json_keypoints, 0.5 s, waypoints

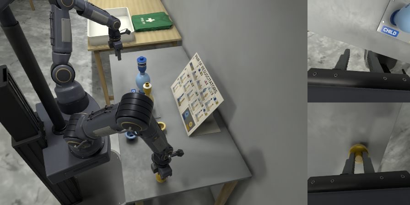R 325 -375 765, 0 0 -100, 0 -100 0, 18. L 402 378 942, 0 0 -100, 0 -100 0, 42. Base. Camera 94 -796 1749, 30 63 -72, 90 -44 -1
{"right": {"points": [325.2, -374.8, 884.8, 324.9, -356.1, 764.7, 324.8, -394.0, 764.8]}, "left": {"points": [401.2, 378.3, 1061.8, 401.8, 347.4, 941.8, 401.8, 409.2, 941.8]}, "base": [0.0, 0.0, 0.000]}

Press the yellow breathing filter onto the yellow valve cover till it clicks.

{"right": {"points": [331.7, -351.1, 942.8, 331.7, -337.7, 822.8, 331.9, -365.2, 822.8]}, "left": {"points": [401.1, 378.3, 1061.9, 401.7, 347.4, 941.9, 401.7, 409.2, 941.9]}, "base": [0.1, 0.1, 0.000]}
